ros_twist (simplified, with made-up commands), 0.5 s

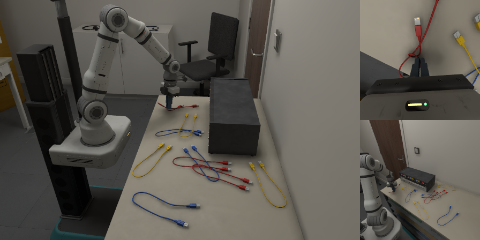R 360 258 32, -8 -8 -99, 72 -70 0, 3. Base. Camera 629 -1067 745, -13 85 -51, 99 15 -1

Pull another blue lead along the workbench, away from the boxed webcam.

twist: {linear: {x: 0.000, y: -0.013, z: -0.016}, angular: {x: 0.27, y: -0.11, z: -0.16}}
gripper: {position: 0.000}
cmd_vel: {linear: {x: 0.000, y: 0.000}, angular: {z: 0.000}}
